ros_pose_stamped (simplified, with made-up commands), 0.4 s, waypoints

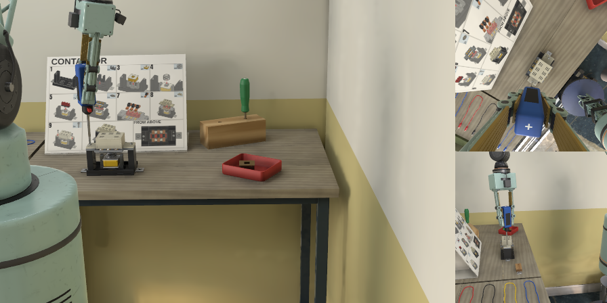R 445 -546 222, 9 15 -99, -91 42 -2, 41. Base. Camera -1022 542 637, 63 -71 -31, -75 -66 -2
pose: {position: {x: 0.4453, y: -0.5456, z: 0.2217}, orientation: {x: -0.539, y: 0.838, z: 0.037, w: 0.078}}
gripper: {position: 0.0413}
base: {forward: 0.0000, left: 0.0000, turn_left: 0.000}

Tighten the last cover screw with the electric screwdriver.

pose: {position: {x: 0.4449, y: -0.5468, z: 0.2427}, orientation: {x: -0.530, y: 0.844, z: 0.036, w: 0.078}}
gripper: {position: 0.0251}
base: {forward: -0.0001, left: -0.0001, turn_left: 0.000}
